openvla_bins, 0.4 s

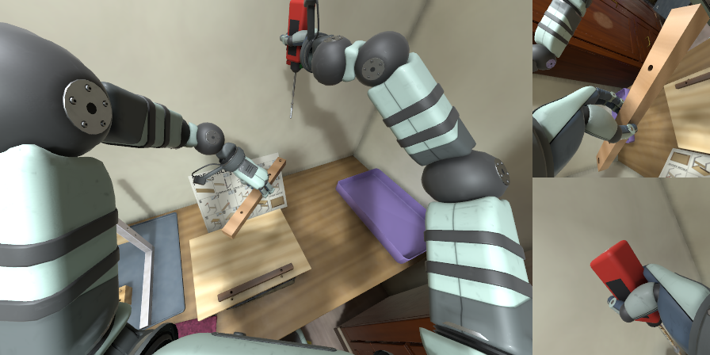R 49 -338 432, -73 -44 52, 67 -56 48, 6, tips 16 28 100, 18 50 102, 4 43 101, -10 50 101. L -20 37 511, 17 43 89, -87 -36 34, 25, tips 13 -21 104, 20 -59 105, 5 -59 105, -8 -36 47. Base. Head 6 48. Camera 822, 0 -67 -74

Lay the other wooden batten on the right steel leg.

128 128 128 128 128 128 0 128 128 128 128 128 128 128 128 128 128 128 128 133 73 86 128 99 94 31 128 126 127 128 128 128 128 129 128 128 128 128 128 128 128 128 128
